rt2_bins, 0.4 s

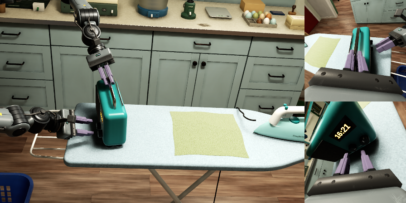R 504 -277 937, 76 46 -47, 16 -82 -55, 36. L 572 -161 1067, 38 -72 -58, -91 -18 -38, 12. Camera 621 -1321 1748, 9 83 -55, 100 -5 8

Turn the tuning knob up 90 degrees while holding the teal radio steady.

0 131 114 128 69 117 131 157 128 128 128 128 128 128 255
